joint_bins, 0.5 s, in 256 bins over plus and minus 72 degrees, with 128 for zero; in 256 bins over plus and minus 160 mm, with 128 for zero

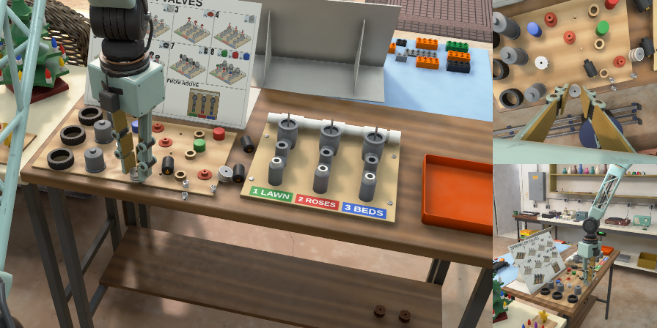R joints 16 48 111 1 21 29, 732 -194 849, 0 0 -100, -71 -70 -1, 31. Torso joints 177. Base. Camera -273 -190 1662, 75 -18 -63, -21 -98 3

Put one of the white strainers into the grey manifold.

135 124 121 126 139 122 41 128 128 128 128
